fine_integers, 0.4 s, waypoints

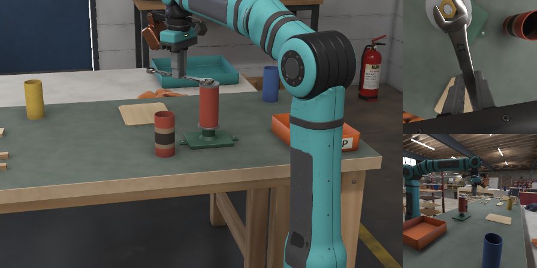R 573 283 1080, 0 0 -100, -83 56 0, 17. Camera -1025 277 1537, 93 -3 -37, -3 -100 1
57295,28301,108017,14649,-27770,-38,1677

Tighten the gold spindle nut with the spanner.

60079,25210,108092,8214,-30323,51,0
